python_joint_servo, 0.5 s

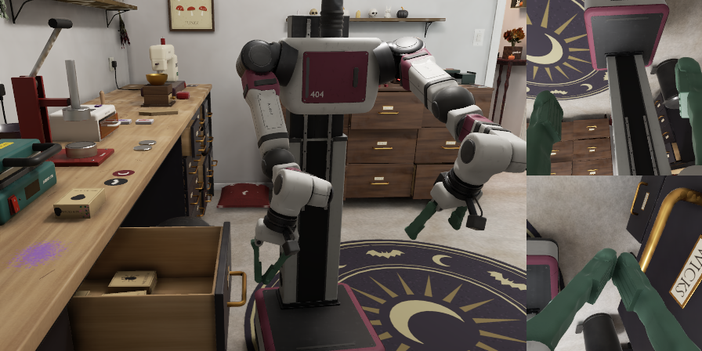R joints 26 -6 73 -20 -100 12, 464 -242 80, 2 -28 -96, -10 -96 28, 0. L joints 68 11 16 -158 109 -161, 495 118 191, -45 -9 -89, 24 -97 -2, 100. Torso joints 680. Camera 1283 -345 578, -94 12 -31, 13 99 0
right.servo_j([0.462, -0.104, 1.280, -0.355, -1.747, 0.213])
right.gripper.move(0.000)
left.servo_j([1.181, 0.190, 0.288, -2.751, 1.908, -2.805])
left.gripper.move(0.100)
torso.move(0.680)

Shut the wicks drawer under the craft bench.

right.servo_j([0.480, -0.029, 1.072, -0.347, -1.626, 0.243])
left.servo_j([1.198, 0.189, 0.251, -2.753, 1.890, -2.811])
